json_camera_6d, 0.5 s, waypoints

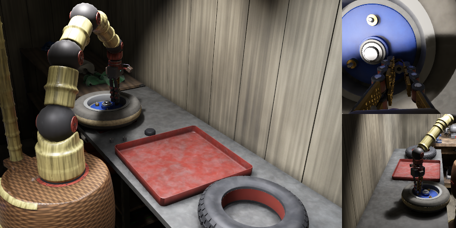R -284 -84 1923, -3 91 42, 30 -39 87, 16. Base. Camera 849, 3 -91 -42
{"arm": {"position": [-0.284, -0.084, 1.923], "rotation": [-0.955, -0.147, 0.258, 0.296, -0.394, 0.870], "gripper": 0.016}, "base": [0.000, 0.000, 0.000]}

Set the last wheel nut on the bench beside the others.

{"arm": {"position": [-0.283, -0.087, 1.923], "rotation": [-0.995, 0.016, -0.100, -0.097, -0.417, 0.904], "gripper": 0.000}, "base": [0.000, 0.000, 0.000]}
